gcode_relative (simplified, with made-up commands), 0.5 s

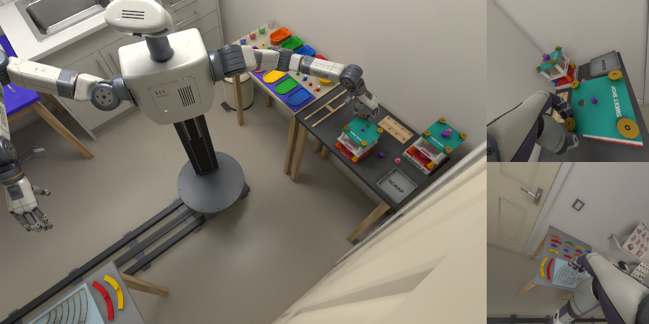R 390 -488 404, 0 0 -100, 100 0 0, 96, tips 15 -12 123, 21 106 124, 4 106 125, -13 107 122, -28 104 102. L 262 750 163, 0 0 -100, -63 -78 0, 36, tips 17 -21 125, 24 -72 126, 6 -72 125, -10 -41 60, -22 -40 54. Base. Camera 891 60 1276, -46 9 -88, 30 95 -6

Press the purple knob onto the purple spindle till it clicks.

T2 G91 G1 X-0.5 Y0.4 Z22.3 A0.0 B0.0 C0.0 S34.0
T2 M100 (index) 0.0 1.0 0.0
T2 M100 (middle) 0.2 1.0 0.4
T2 M100 (ring) 0.1 0.7 4.1
T2 M100 (little) 0.9 1.0 2.3
